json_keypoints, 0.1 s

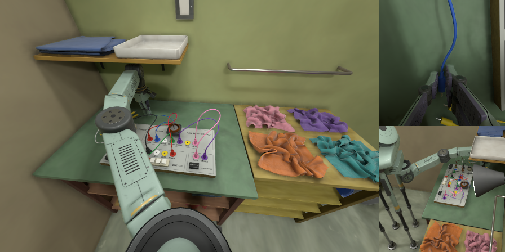R 907 123 37, -2 -4 -100, -88 47 0, 13. Base. Camera 237 -15 513, 72 -13 -69, -18 -98 0
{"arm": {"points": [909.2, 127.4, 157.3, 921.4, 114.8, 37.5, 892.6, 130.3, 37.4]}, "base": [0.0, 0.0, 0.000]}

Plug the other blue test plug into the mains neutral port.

{"arm": {"points": [904.1, 137.0, 162.7, 915.8, 116.0, 44.1, 885.4, 123.2, 43.9]}, "base": [0.3, 0.1, 0.000]}
